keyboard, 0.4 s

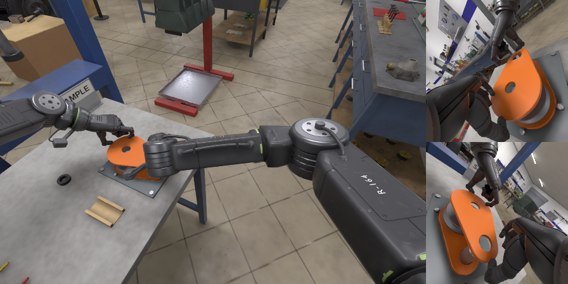R -154 472 358, -4 98 20, -36 -20 91, 29, tips 12 11 91, 13 69 91, 5 36 63, -9 34 55, -18 33 50. L -286 472 414, 13 99 11, -94 15 -32, 28, tips 12 -11 91, 13 -68 91, 6 -36 62, -8 -34 55, -18 -34 49. Base. Head 0 49. Camera 1398, 0 75 66, 100 0 0

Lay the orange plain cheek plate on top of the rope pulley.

R> f8 s5 k1 e1 x15 L> d1 f9 s1 k1 e1 x15
